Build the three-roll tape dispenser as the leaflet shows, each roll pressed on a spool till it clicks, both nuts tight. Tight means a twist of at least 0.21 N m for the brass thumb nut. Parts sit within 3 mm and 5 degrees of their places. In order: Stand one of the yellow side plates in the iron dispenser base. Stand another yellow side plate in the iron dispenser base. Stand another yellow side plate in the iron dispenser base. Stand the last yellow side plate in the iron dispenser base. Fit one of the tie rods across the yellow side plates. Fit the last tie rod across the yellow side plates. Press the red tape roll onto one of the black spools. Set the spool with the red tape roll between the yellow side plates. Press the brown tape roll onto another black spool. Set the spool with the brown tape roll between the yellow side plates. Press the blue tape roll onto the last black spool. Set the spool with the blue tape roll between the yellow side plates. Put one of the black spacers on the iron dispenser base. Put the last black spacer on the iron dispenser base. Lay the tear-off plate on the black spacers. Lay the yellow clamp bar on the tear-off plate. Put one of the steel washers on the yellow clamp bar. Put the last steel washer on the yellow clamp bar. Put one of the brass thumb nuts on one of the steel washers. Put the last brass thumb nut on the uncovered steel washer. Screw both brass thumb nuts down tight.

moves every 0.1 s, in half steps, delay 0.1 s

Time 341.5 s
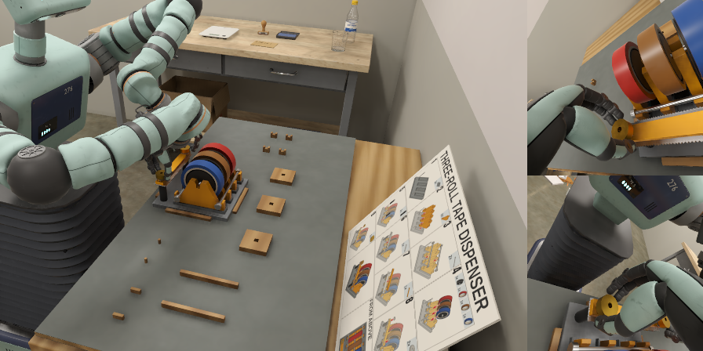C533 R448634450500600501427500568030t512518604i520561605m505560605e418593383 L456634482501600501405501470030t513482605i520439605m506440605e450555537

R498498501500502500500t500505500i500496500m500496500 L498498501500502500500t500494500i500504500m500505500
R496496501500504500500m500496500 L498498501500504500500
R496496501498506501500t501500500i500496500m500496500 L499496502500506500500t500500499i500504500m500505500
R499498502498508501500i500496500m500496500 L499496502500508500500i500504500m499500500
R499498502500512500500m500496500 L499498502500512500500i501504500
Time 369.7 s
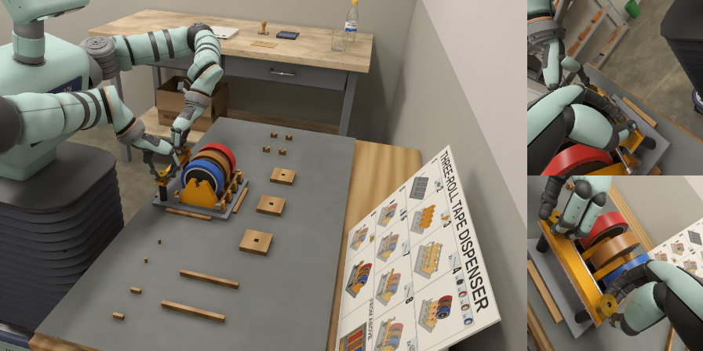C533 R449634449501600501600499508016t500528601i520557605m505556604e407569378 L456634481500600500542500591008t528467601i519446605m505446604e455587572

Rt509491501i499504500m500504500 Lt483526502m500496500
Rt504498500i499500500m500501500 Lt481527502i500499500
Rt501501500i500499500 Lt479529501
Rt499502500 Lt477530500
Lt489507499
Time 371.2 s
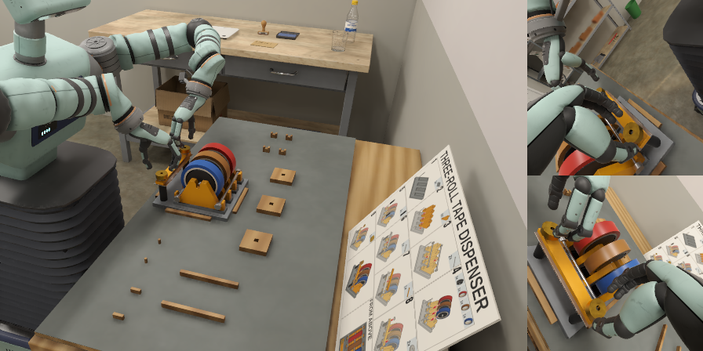C533 R448627449500600500600500508037t513514604i520564605m506564605e403564377 L457627482501600500542499591037t513486604i520436605m505436605e454583573

R485470415 L526468580
R484470411 L529470583
R485472415 L526472582
R487476422 L525474576e470488538
R490480438 L520480561e475490522
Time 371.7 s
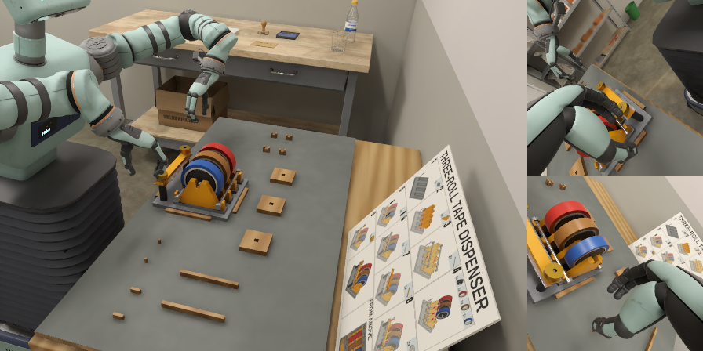C533 R445619427500600501600500508037t513514604i520564605m506564605e380567362 L464618503501600500541500591037t513486604i520436605m505436605e444580588

R493484456 L515486544e485492513
R497492476 L507492523e495496504
L502494508e501498498
Le505504496
hold
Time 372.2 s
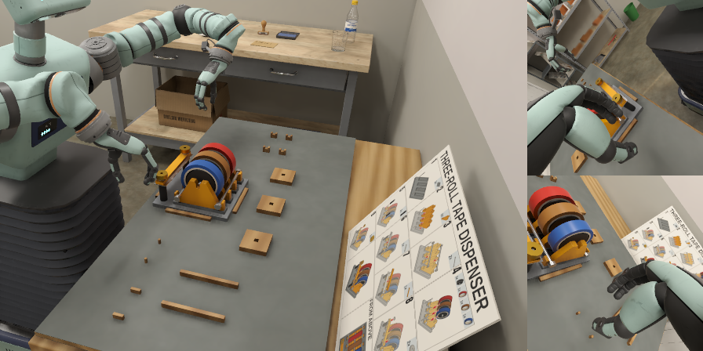C533 R444616416500600501600500508037t513514604i520564605m506564605e369569359 L468615513500600500542500591037t513486604i520436605m505436605e439578593

hold
hold
hold
R498496501
hold
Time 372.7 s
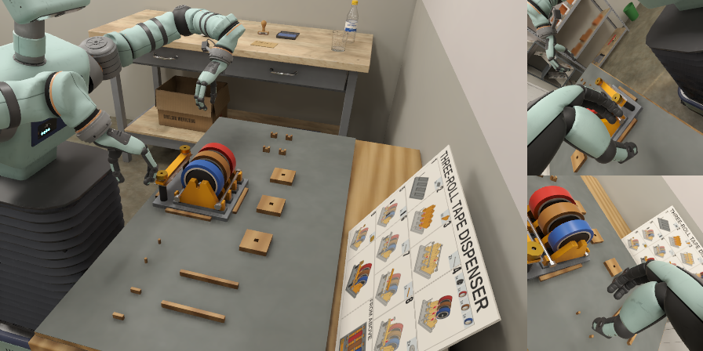C533 R444616416500600500600500508037t513514604i520564605m506564605e369568359 L468615513501600501542499591037t513486604i520436605m505436605e440578593

hold
hold
hold
hold
hold
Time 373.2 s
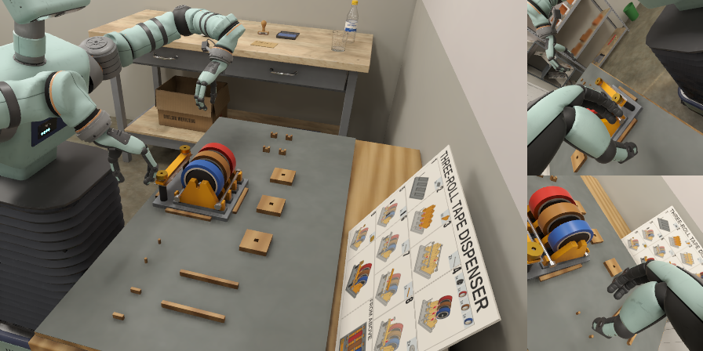C533 R444616416500600500600500508037t513514604i520564605m506564605e369568359 L468615513501600501542499591037t513486604i520436605m505436605e440578593

done
